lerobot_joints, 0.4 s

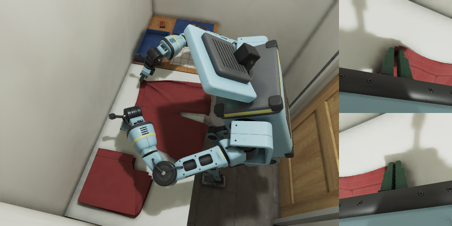R joints 106 39 -78 91 -115 70 -124, 650 -184 49, 42 16 -89, -1 -98 -18, 3. L joints 103 33 -73 89 61 -74 56, 652 145 50, 41 -16 -90, -1 -98 17, 8. Torso joints 358. Base. Camera 303 634 1059, 10 -51 -85, -98 -20 0
{"right_j1.pos": 106.3, "right_j2.pos": 38.8, "right_j3.pos": -78.4, "right_j4.pos": 91.2, "right_j5.pos": -115.2, "right_j6.pos": 69.8, "right_j7.pos": -123.7, "right_grip.pos": 3, "left_j1.pos": 103.3, "left_j2.pos": 32.6, "left_j3.pos": -73.3, "left_j4.pos": 88.9, "left_j5.pos": 61.2, "left_j6.pos": -74.2, "left_j7.pos": 55.9, "left_grip.pos": 7, "t1.pos": 358.4, "forward.pos": 0.0, "left.pos": 0.0, "turn_left.pos": 0.0}

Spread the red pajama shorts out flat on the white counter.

{"right_j1.pos": 106.3, "right_j2.pos": 38.8, "right_j3.pos": -78.4, "right_j4.pos": 91.2, "right_j5.pos": -115.3, "right_j6.pos": 69.7, "right_j7.pos": -123.6, "right_grip.pos": 1, "left_j1.pos": 103.2, "left_j2.pos": 32.5, "left_j3.pos": -73.4, "left_j4.pos": 88.8, "left_j5.pos": 61.1, "left_j6.pos": -74.1, "left_j7.pos": 55.9, "left_grip.pos": 5, "t1.pos": 358.4, "forward.pos": 23.9, "left.pos": -1.0, "turn_left.pos": -0.1}
